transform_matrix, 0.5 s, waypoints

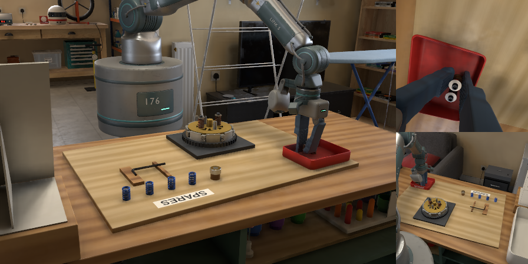R 698 217 36, 1 0 -100, -100 0 -1, 17. Base. Camera 1462 -563 431, -82 47 -32, 49 87 1
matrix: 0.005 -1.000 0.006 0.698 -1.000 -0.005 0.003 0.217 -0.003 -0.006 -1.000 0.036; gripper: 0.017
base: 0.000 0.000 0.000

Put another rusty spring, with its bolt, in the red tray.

matrix: 0.012 -1.000 0.008 0.698 -1.000 -0.012 -0.005 0.217 0.005 -0.008 -1.000 0.032; gripper: 0.001
base: 0.000 0.000 0.001
